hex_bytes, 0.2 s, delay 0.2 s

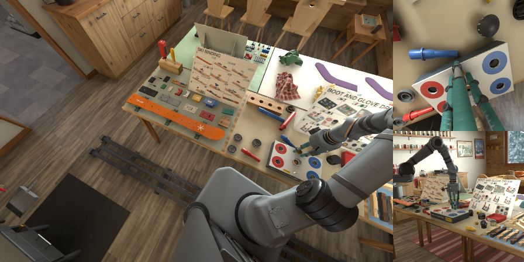R 602 759 235, 0 100 0, 99 0 -15, 35. Base. Camera 827, 0 90 44, 100 0 0

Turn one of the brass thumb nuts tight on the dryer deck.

8008008008058022CFB99800800800
